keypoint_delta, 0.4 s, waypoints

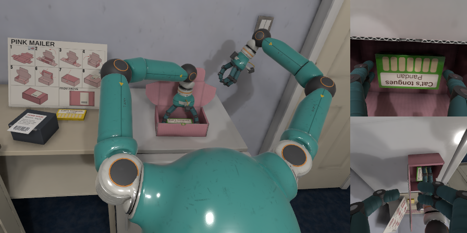R 247 421 945, -53 84 -6, 11 0 -99, 28, tips 0 -23 129, 12 22 131, -12 22 131. L 88 592 850, 0 100 1, -99 0 -11, 126, tips 0 74 145, 12 -72 147, -12 -72 147. Base. Camera 627, 6 55 83, 99 -11 0

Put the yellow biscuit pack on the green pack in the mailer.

R500500500499500504500500496t500500500i500500500m500500500 L493427497505501501496501500t500500500i500500500m500500500 B500500500
